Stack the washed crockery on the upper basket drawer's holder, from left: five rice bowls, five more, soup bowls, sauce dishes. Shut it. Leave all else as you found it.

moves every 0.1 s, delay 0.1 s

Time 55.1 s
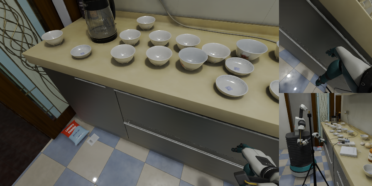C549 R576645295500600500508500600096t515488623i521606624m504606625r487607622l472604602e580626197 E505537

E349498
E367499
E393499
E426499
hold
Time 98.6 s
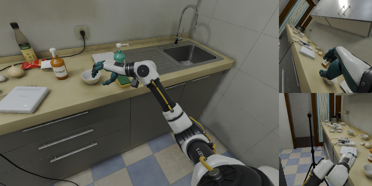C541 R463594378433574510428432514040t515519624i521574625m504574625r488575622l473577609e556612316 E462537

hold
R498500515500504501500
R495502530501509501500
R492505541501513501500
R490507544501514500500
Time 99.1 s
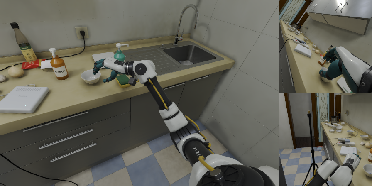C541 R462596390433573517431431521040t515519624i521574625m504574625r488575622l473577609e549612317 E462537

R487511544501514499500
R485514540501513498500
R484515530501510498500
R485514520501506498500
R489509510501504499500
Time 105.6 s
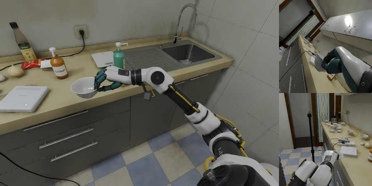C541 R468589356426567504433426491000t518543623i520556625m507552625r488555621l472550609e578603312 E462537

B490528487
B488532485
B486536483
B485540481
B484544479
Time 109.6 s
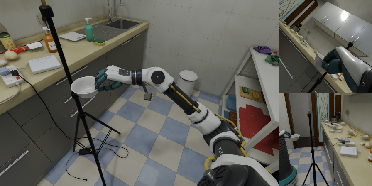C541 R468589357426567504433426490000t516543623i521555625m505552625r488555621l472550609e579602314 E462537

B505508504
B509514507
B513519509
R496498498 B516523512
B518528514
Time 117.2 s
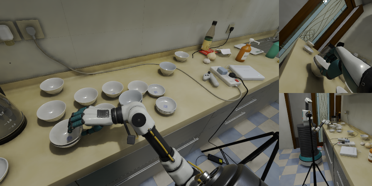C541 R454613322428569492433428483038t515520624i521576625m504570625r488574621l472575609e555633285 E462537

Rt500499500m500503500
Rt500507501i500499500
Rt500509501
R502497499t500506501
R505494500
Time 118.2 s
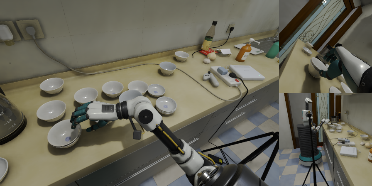C541 R459605323429569492432428483040t515519625i521574626m504574625r488575621l473577609e565627291 E462537

R495478524497501495500
R488491539496503493500
R484498548495504491500
R482500552494505491500
R478499551494505492500
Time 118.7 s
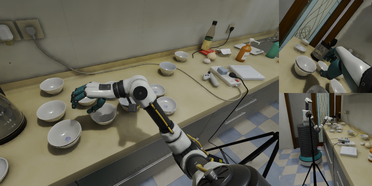C541 R454598343437577489423436492040t515519625i521574626m504574625r488575621l473577609e549622307 E462537

R473496548494506493500
R468492544495507494500
R464491540497507496500
R460491538499508499500
R459494535501509501500
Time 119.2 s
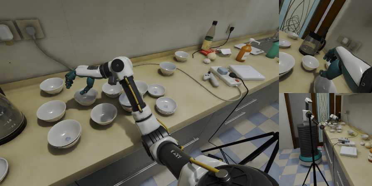C541 R440596364443581487418443505040t515519625i521574626m504574625r488575621l473577609e525615314 E462537

R459498534503511503500
R460504533506512505500
R462511533508513505500
R467516529509512505500
R474519523509510504500
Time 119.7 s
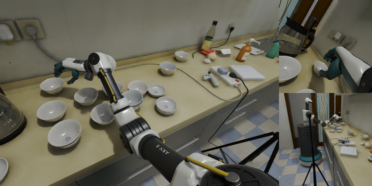C541 R419598383437578504424437515040t515519625i521574626m504574625r488575621l473577609e506605315 E462537

R484516515507508503500
R492509508
R497503502503502501500
hold
R500499499
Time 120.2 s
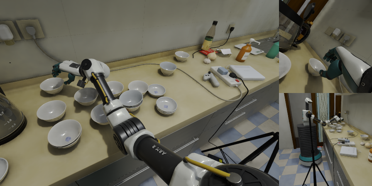C541 R412604389435574515427433516040t515519625i521574626m504574625r488575621l473577609e501604313 E462537

hold
hold
hold
R497508499t500505500i500495500m500495500r500496500l500496500
R494517500500501500500
R491522500t500505500i500494500m500495500r500496500
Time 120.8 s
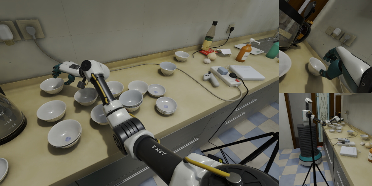C541 R412607390435574516427433516036t515521625i521572626m504572625r488573621l473575609e501603314 E462537

R491521500t500505500i500494500m500495500r500496500l500496500
R493519500500500500500t500505500i500494500m500495500r500496500l500496500
R494517500t500505500i500494500m500495500r500496500l500496500
R495512499t500505500i500494500m500495500r500496500l500495500
R497507499t500505500i500494500m500495500r500496500l500495500
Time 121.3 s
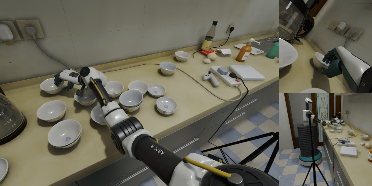C541 R408618391435575516427433517020t515529625i521563626m504564625r488567621l473569609e499602313 E462537

R498502499t500505500i500494500m500495500r500496500l500495500
Rt500505500i500494500m500495500r500496500l500494500
Rt500505500i500499500m500495500r500496500l500494500
Rt500505500m500495500r500496500l500494500
Rt500505500m500495500r500496500l500494500
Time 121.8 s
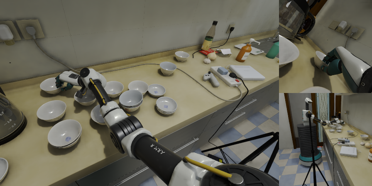C541 R407619391435574516428433517005t515536625i521557626m504556625r488561621l472560610e499601314 E462537

Rt500505500m500495500r500496500l500494500
Rt500503499i500498499m500500499r500493500l500494500
Rt501515494i499490497m500497498r500492500
R500499498t503528485i499483493m500493495r500492499
Rt505537478i499478490m501490495r501495498
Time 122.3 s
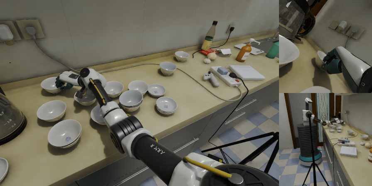C541 R407620391435575516428433517000t516542624i521556625m504552624r487553622l472552610e499601314 E462537

Rr501494497
R500497498t503528485i499482492m501493497
R500493498t501523489i502483493m500494497r500497499
R501487498i502483493
R500480498
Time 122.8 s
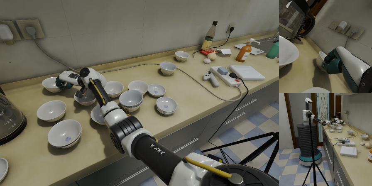C541 R407619391435575516428433517000t518543623i521556626m505552624r487551621l472552610e499601313 E462537

R500474497
R502470489500495499500
R507471480499490498500t499526487i500480491m500494497r501496498
R520473476499487499500t500529484i500478490m500492496r501495498
R533475476500486500500t500533481i499476488
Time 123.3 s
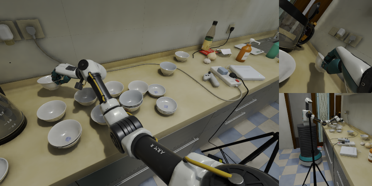C541 R409606385435576509425435511000t518543623i520556626m504552624r487552622l472552610e499601314 E462537

R543477479502488502500
R547478480503490504500t500532481r501494497
R546482477503492505500
R542484473503492506500
R538487465503491505500
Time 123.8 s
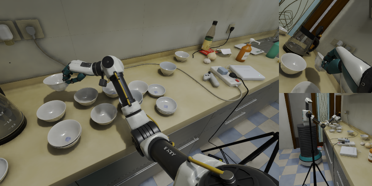C541 R431596374431572501428431495000t518544623i522556626m504552624r487552622l472552610e516610315 E462537

R533489459503491505500t498532482
R528492454502490504500
R523495452501490503500
R519498451501489502500
R517501450500489502500
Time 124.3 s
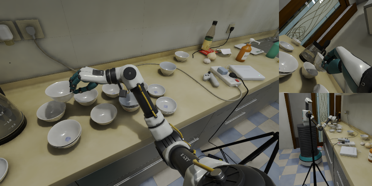C541 R446592352427568493434427481000t518543623i522556626m504552624r487552622l472552610e538619312 E462537

R516503450500489502500t497531482r501493496
R514505452499489501500
R510506459499491501500
R507507467500493501500
R504505479500496501500
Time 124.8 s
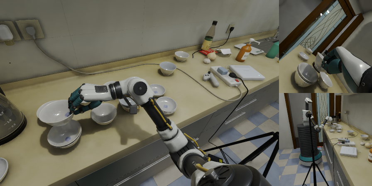C541 R453596328428566480440426469000t518543623i522556626m504552624r487552622l472552610e553623304 E462537

R502501490
R500499496500499500500t496531482
R500499498500499500500
R499498499
hold
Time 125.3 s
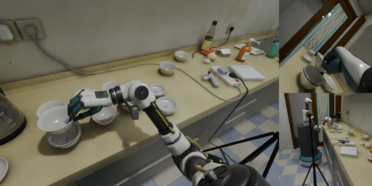C541 R454596325428566478441426468000t518543623i522556626m504552624r487552622l472552610e554624303 E462537

R500500499t495531483
R500511498502500500500
R499523497503500500500
R499526497504500500500
R499524497504500500500
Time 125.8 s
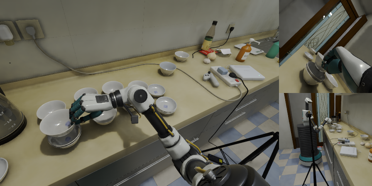C541 R454603325428567480441427466000t517543623i522556626m504551624r487552622l472552610e554625301 E462537

R499517498503500500500
R499512498502500500500t494531482r502492496
R500505498
hold
hold
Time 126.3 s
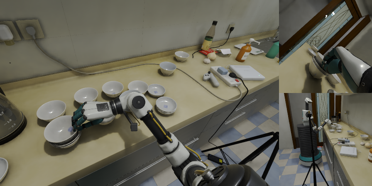C541 R454611325429568482441428463000t517543623i522556626m504552624r488552622l472552610e554628296 E462537

hold
Rt496516493i499488495m500496498r500496498
Rt500499500i500499500m500499500r500499500
Rt500498500i500502500m500502500r500502500l500502500
Rt499497500i500504500m500504500r500504500l500505500
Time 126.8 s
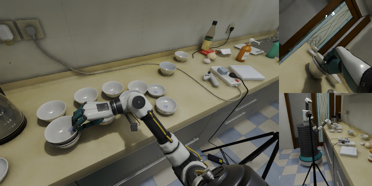C541 R454611325429568482441428463000t518541624i522557626m504552625r488552622l472552610e554628296 E462537

Rt498490500i500511499m500510500r500515501l500514500
Rt497478500i500520499m500516500r500522500l500520500
Rt497476499i499515499m500514500r500517499l500516500
Rt497478499i499507500m500513501l501510500
Rt499493500m500507501l500506499
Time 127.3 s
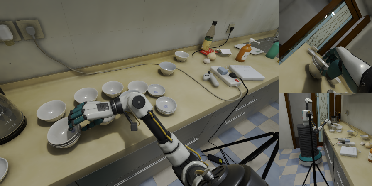C541 R454610325428568482441428463038t515519623i521576625m504569625r488574622l472572610e554628296 E462537

Rt500502501
Rt501506501i500499500
Rl500501500
R501497499
R505494500t500501500
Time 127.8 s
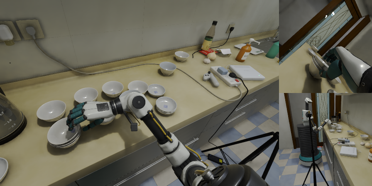C541 R454611325428568482441428463041t515518624i521575625m504574625r488575621l472577609e554628296 E462537

R509489501
R511484501
R511475501
R509465501
R500466507500503499500
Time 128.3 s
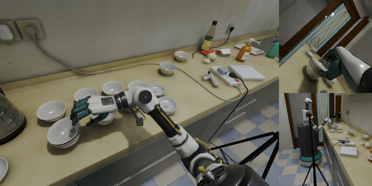C541 R459600326429568483441428463040t515519624i521575625m504574625r488575621l472577609e564620304 E462537

R487477519500509499500
R475491529498513499500
R468501535496517498500
R465509535495518496500
R465513530494518495500
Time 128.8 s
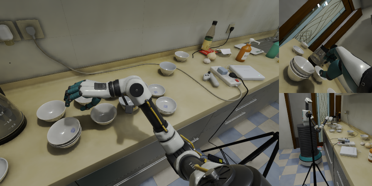C541 R447597342429570496432429482040t515519624i521575625m504574625r488575621l472577609e542625303 E462537

R467515522493516495500
R470516513494512496500
R478513506497508497500
R488507502499504498500
R496502500500502499500
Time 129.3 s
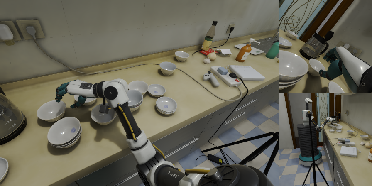C541 R435604349433574501426433501040t515519624i521575625m504574625r488575621l472577609e523628296 E462537

hold
hold
R499498499
hold
R497504499t500504500i500495500m500495500r499496500l500494500
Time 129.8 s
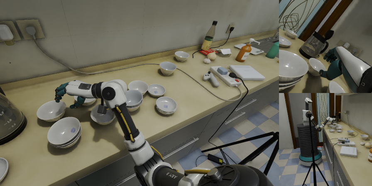C541 R434604349433574502426433502040t515519624i521575625m504574625r488575621l472577609e521628295 E462537

R494513498
R491520498t500504500i500495500m500495500r500496500l500494500
R490522498t500504500i500495500m500495500r500496500l500495500
R491521498i500495500m500495500r500496500l500495500
R492518498t500503500i500495500m500495500r500496500l500495500
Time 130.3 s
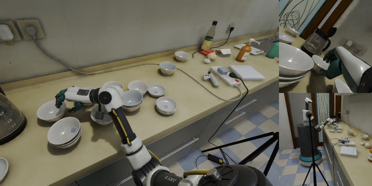C541 R430613349433574502426433502028t515524624i521567625m504567626r487569621l472569609e519629291 E462537

R493514498500500500500t500504500i500495500m500495500r500496500l500495500
R495510499i500495500m500495500r500496500l500495500
R496506498t499504500i500495500m500494500r500496500l501495500
R498502498t499504500i500495500m500494500r500496500l501495500
Rt500504500i500495500m500494500r500496500l500495500
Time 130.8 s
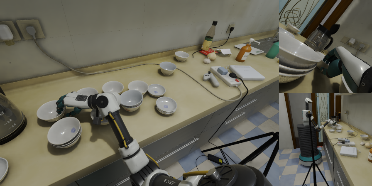C541 R428620349433574502426433502015t515529624i521560625m504559626r487563621l472561609e517630288 E462537

Rt500504500i500495500m500494500r500496500l500495500
Rt500504500i500494500m500494500r500496500l500495500
Rt500504500i500500499r500496500l500496500
Rt500505500r500496500
Rt500505500i500503500r500496500
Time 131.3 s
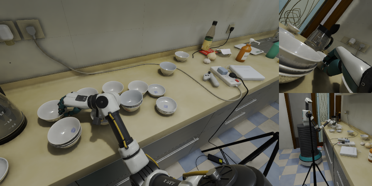C541 R428620349433574502426433502003t515535624i521554625m504551626r487557621l472554609e517630288 E462537

Rt500503500r500496500
Rt501513495i500493498m501494497r500493500l500496500
Rt503527487i499485493m501490494
Rt505537479i499480490m501487492r501495498
R500496499t504535480r501494497
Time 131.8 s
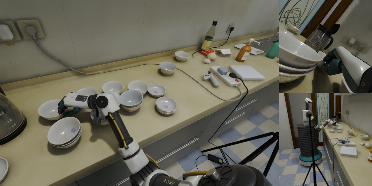C541 R428620349433574502426433502000t516539624i521555625m504550625r487551622l472550609e517630288 E462537

R500491499i500480491m501487493
R500484499t502532482i503480491r501497499
R500477499i503479490
R503469498500499501500t499528485i501479490m502490494
R509464496501497502500t499529484i500478489
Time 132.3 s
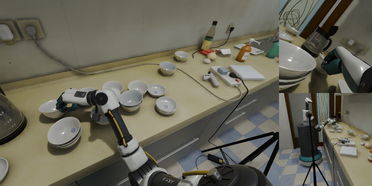C541 R428613349433574502426433502000t519542622i519556625m503548625r488548621l472549609e516629290 E462537

R517462493503494504500t499531483i501476489m503489494
R525461488504491506500i501476488m503490494
R530465482504488507500t498531483
R533470475504485506500
R533479469503484504500t496530483i499477489
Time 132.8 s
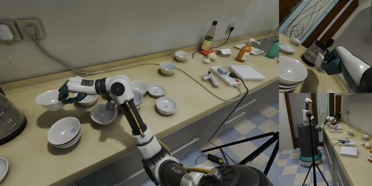C541 R439595343427569495432427488000t519542622i521556625m503548625r488548621l472549609e527627300 E462537

R531488464502483503500
R526499465501485502500
R519506472500488501500
R511508481500492501500
R505505489t495530483i499477488m502489493
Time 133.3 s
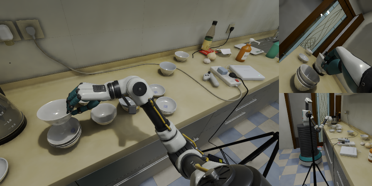C541 R453593327428566479441426469000t519542622i520556625m504548625r488548621l472549609e552623305 E462537

R502502495500498500500
hold
Rt494530483i498478489r500496498
hold
hold
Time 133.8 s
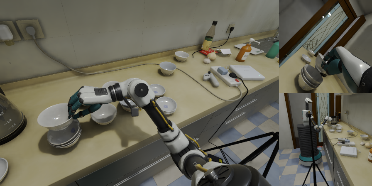C541 R453594326429566478441426468000t519542622i520556625m502548625r488548621l472549609e553623305 E462537

R499498498t493530484i499477489m503488493
R499500498
R499511496503500501500
R498523494506501501500
R498526493507501501500t492530483m501489493r501496498
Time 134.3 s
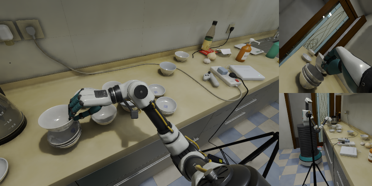C541 R453598325428567480441426466000t519541623i521556625m504548625r487549621l472549609e553624304 E462537

R498523493506500501500
R499517495505500501500
R499512497t491530483m503488492r501495498
R499505497502500500500
hold
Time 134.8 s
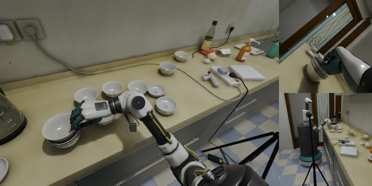C541 R452608324427567486442429461000t518541623i521556625m503548625r487549621l472549609e553629296 E462537

hold
R500498499
Rm501488493r501494497
hold
R500499499
R499499499
hold
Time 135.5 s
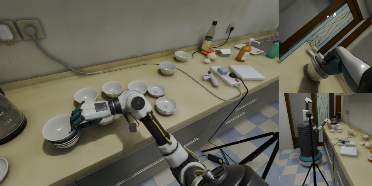C541 R453608324428568486442429460000t518541623i521556625m505549625r487548621l472549609e552629295 E462537

hold
R500498499
Ri498477488m500489493r502493497
Rt495516493i499488495m500494497r501497498
Rt499500500i500500501m499500500r500501500
Rt499498500i500502500m499502500r499503500l500502500
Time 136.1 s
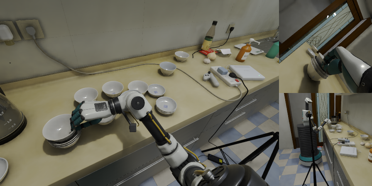C541 R452608324428568486442429460000t519541623i521556625m506549625r487548621l472549609e552629295 E462537

Rt499496500i500504500m500504500r500505500l499504500
Rt498490500i500509499m500516499r500515500l499514501
Rt496477501i500521499m500521500r499525500l500521501
Rt496474500i500515499m500516499r500520500l500519500
Rt495474500i500507500m499511500r501511500l501510500
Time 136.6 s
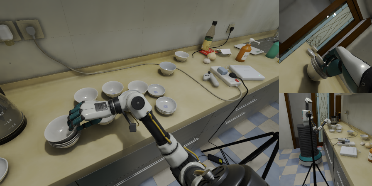C541 R452608324427567486442429460025t517529623i521572625m505567625r486569622l471566610e552629296 E462537

Rt497478500l501508499
Rt498483500
hold
Rt500492501l500501500
R500500499t501496501
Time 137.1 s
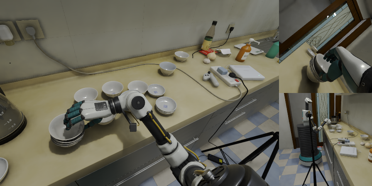C541 R452608324427567486442429460049t513510622i521575626m504574625r488575622l472577609e552629296 E462537

R504497500t502498502
R508492500t503498501
R511485501t502501501
R511475501t501510500
R510465500t500511500
